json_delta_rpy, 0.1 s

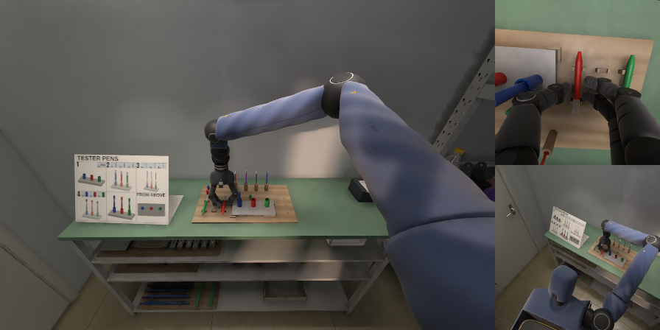R 780 -48 897, -13 3 -99, 21 98 0, 20, tips 0 -22 176, 15 20 178, -15 20 178. Head -13 32. Camera 146 -23 1500, 83 -18 -53, -22 -98 0

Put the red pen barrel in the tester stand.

{"arm": {"grip": 0.09, "thumb": {"thumb_x": 0.0, "thumb_y": 3.7, "thumb_z": -0.6}, "index": {"index_x": 0.0, "index_y": -4.4, "index_z": -0.2}, "middle": {"middle_x": 0.0, "middle_y": -5.0, "middle_z": 0.0}}}
